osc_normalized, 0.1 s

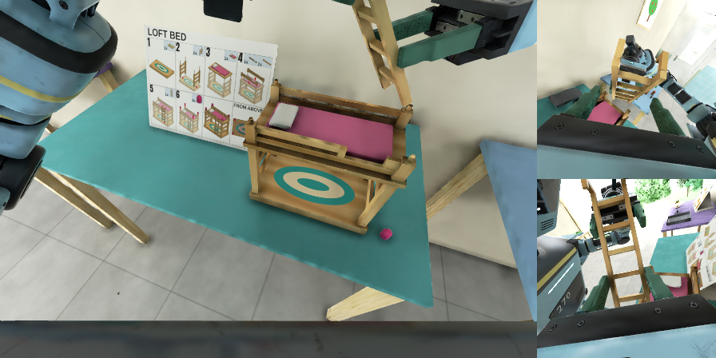R 487 -150 393, -16 96 -25, 98 13 -12, 61. L 482 -54 451, 12 -97 -22, -98 -16 14, 87. Base. Head 0 53. Camera 201 0 505, 60 0 -80, 0 -100 0

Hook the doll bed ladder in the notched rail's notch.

[-0.008, 0.003, -0.003, 0.006, 0.002, 0.012, 0.08, 0.001, 0.000, 0.002, 0.000, 0.000, 0.000, -0.58, 0.000, 0.000, 0.000, 0.000, 0.000]
